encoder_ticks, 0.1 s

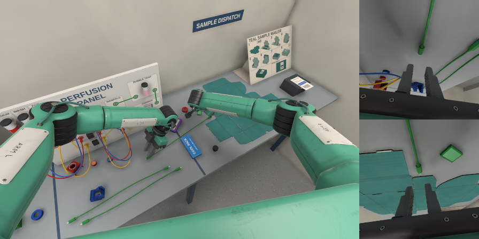R joints 61 27 -87 70 -145 85 -64, 707 -287 62, 26 -52 -81, 89 45 0, 22. L joints 72 6 -112 72 -96 98 7, 519 70 62, -26 51 -82, -90 -44 1, 22. Torso joints 774. Base. Camera 132 -14 759, 62 -10 -78, -17 -99 0
2744,2356,1054,2842,400,3018,1318,22,2872,2113,778,2866,958,3158,2132,22,774,0,0,2048

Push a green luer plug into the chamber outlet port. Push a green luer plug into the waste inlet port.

2743,2352,1053,2836,399,3016,1318,22,2870,2110,777,2861,957,3157,2130,22,774,0,0,2048
